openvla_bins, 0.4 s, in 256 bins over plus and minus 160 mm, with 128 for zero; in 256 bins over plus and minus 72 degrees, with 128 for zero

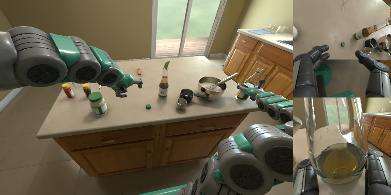R 652 -83 828, 13 -48 87, 99 10 -10, 41, tips 0 -34 144, 12 24 145, -12 25 145. L -70 -36 591, 24 21 95, 91 -39 -14, 65, tips 0 42 145, 12 -41 147, -12 -40 147. Camera 584, 0 -74 -67

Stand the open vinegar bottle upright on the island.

124 140 107 128 128 128 206 128 114 128 128 141 129 128 146 129 128 128 128 128 128 128 133 128 128 128 128 128 128 128 128 128
